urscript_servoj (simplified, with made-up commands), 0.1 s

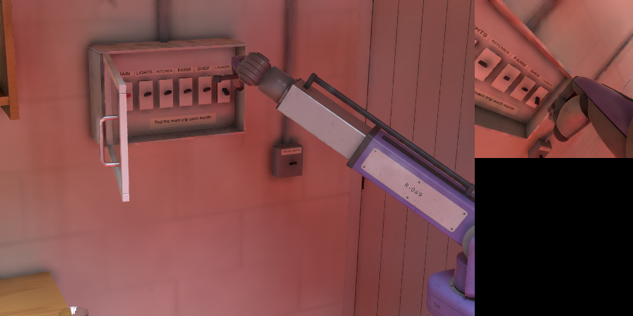R joints 46 120 193 -63 -74 52, 407 -623 1439, -19 -61 -77, -23 -73 64, 0, tips 21 45 80, 18 49 119, 6 37 86, -8 32 78, -19 32 71. Torso joints 682. Camera 1282 1285 1864, -40 -87 -29, -91 42 1
servoj([0.7963, 2.1031, 0.193, -1.1045, -1.2880, 0.9110])
rq_move(255)
set_thumb([0.021, 0.045, 0.080])
set_index([0.018, 0.049, 0.119])
set_middle([0.006, 0.037, 0.086])
set_ring([-0.008, 0.032, 0.078])
set_little([-0.019, 0.032, 0.071])
set_torso([0.682])

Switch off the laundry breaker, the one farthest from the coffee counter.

servoj([0.7813, 2.1639, 0.156, -0.9646, -1.2380, 0.7865])
set_index([0.018, 0.050, 0.119])
set_middle([0.007, 0.037, 0.087])
